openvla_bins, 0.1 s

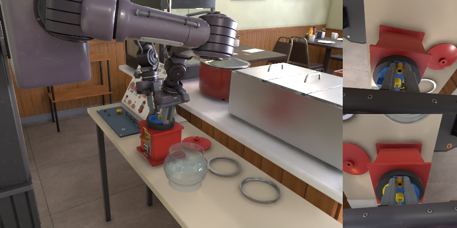R -17 18 1091, -15 81 56, -82 22 -53, 14. L -67 -16 1168, 13 97 19, 82 -21 53, 14. Base. Camera 618, 1 -92 -39

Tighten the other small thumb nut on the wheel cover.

128 128 128 127 167 145 0 128 128 128 127 166 145 0 128 128 128
